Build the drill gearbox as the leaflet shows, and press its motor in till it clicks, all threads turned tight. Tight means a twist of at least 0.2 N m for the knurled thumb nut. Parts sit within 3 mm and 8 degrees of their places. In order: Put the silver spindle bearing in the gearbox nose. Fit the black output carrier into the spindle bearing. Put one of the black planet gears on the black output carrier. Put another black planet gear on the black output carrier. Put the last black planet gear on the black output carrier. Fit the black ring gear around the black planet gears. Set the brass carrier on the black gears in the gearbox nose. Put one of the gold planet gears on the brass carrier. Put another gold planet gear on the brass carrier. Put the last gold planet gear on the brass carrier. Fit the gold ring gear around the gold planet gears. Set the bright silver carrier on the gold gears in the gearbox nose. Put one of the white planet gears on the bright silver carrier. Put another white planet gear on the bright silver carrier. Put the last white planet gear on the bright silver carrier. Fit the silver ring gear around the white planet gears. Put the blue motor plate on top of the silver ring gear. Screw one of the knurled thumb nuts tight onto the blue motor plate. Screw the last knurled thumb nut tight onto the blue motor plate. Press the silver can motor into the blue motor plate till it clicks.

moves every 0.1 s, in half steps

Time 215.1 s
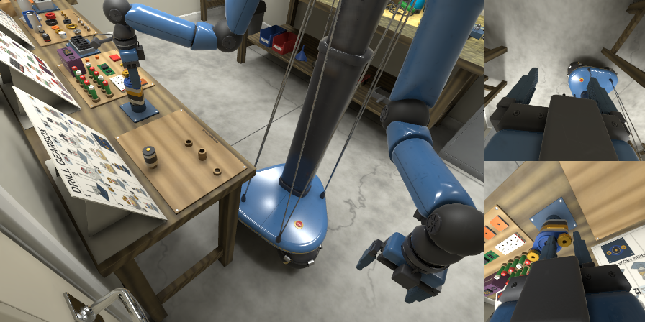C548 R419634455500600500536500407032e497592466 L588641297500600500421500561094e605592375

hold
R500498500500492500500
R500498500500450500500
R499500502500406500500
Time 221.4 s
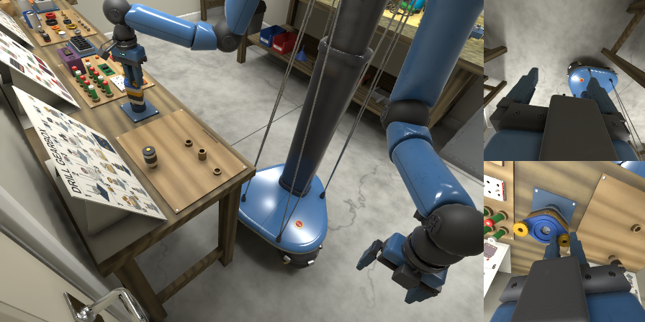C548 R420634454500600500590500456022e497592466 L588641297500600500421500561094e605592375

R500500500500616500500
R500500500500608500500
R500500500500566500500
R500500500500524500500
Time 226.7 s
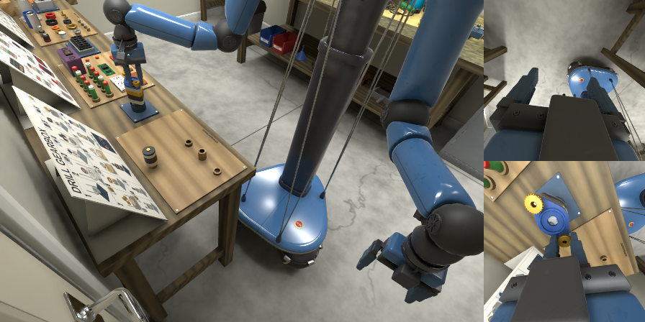C548 R420634455500600500597500525024e497593466 L588641297500600500421500561094e605592375

R500500500500554500500
R500500500500532500500
hold
hold
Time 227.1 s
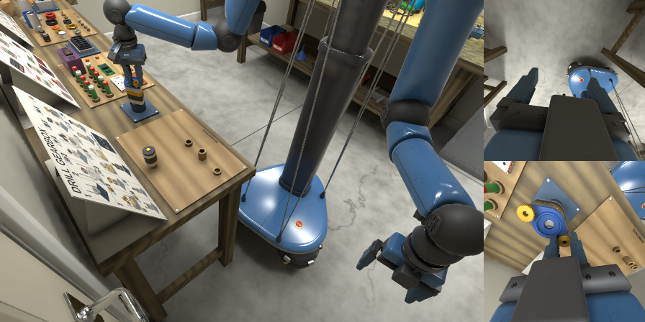C548 R420634455500600500600500506023e497592466 L588641297500600500421500561094e605592375

R500500500500528500500
R500500500500554500500
R499500502500554500500
R499500502500542500500
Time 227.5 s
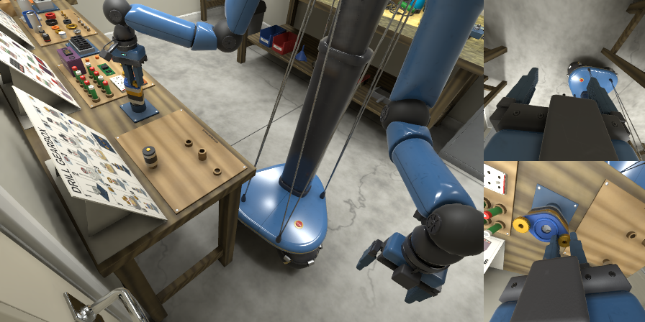C548 R420635455500600500596500474022e497592466 L588641297500600500421500561094e605592375

R500500500500524500500
hold
hold
R500500500500504500529
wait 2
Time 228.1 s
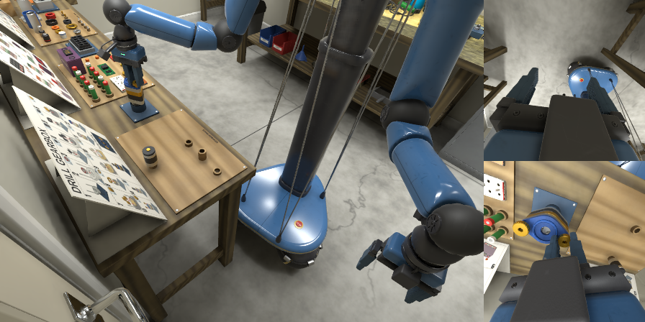C548 R420635455500600500595500468022e497592466 L588641297500600500421500561094e605592375

hold
hold
hold
hold
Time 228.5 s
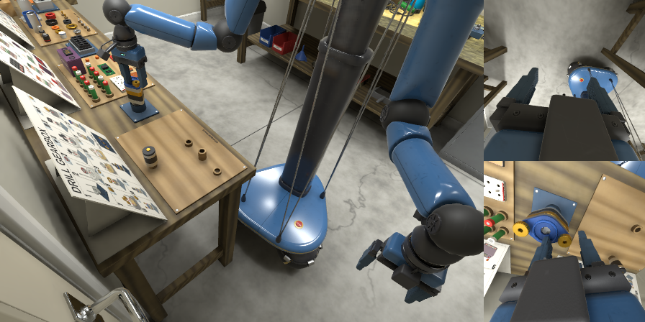C548 R420635455500600500594500467051e497592466 L588641297500600500421500561094e605592375

hold
R500496500
R501478498
R503460490
R515464459
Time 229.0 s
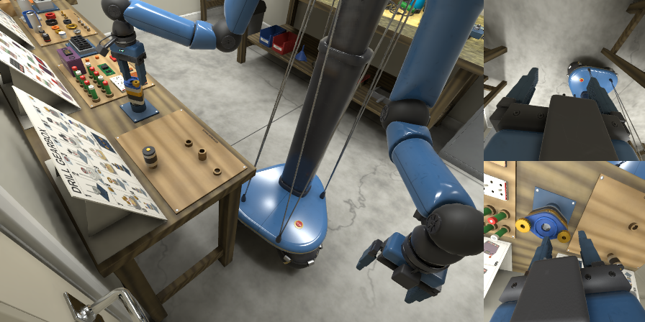C548 R420630454500600500594500467051e496592466 L588641297500600500421500561094e605592375

R528480423
R536498398500498500500
R539512386
R540518383498498499500
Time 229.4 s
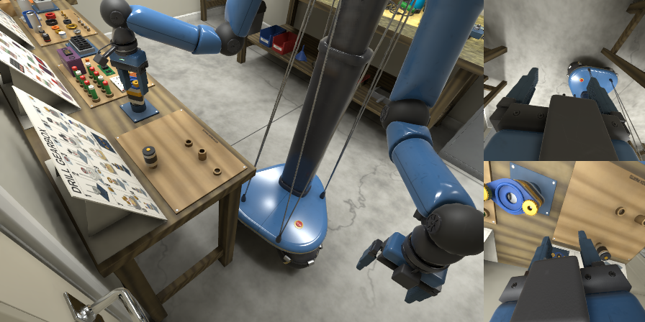C548 R427629433500600501595500467051e499593460 L588641297500600500421500561094e605592375

R540520383498498499500
R540520383
R540522385498498499500
R538526388
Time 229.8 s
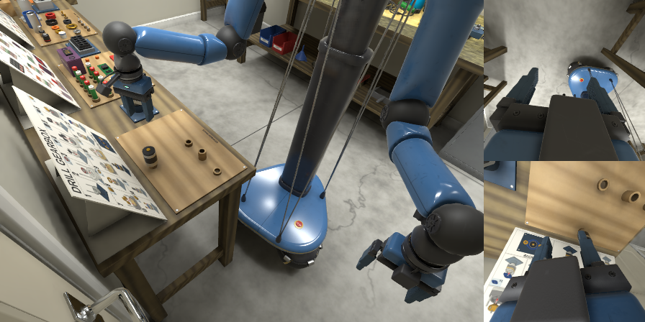C548 R436633406500600500595500469051e500591452 L588641298500600500421500561094e605592375

R536532398500498500500
R524538428
R513540464
R504526489
